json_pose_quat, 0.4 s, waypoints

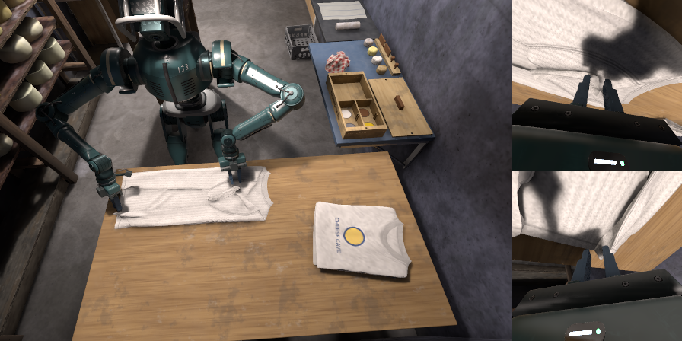R 492 -295 45, 47 -1 -88, 63 71 32, 22. L 411 217 48, 44 5 -89, -19 98 -4, 25. Base. Camera 989 292 1060, -52 2 -85, 7 100 -3
{"right": {"position": [0.492, -0.295, 0.045], "rotation": [0.224, 0.373, 0.896, 0.088], "gripper": 0.022}, "left": {"position": [0.411, 0.217, 0.048], "rotation": [0.230, -0.100, 0.968, 0.001], "gripper": 0.025}, "base": [0.000, 0.000, 0.000]}

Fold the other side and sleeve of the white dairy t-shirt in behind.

{"right": {"position": [0.476, -0.295, 0.078], "rotation": [0.141, 0.379, 0.913, 0.058]}, "left": {"position": [0.389, 0.219, 0.080], "rotation": [0.157, -0.097, 0.983, 0.016]}}
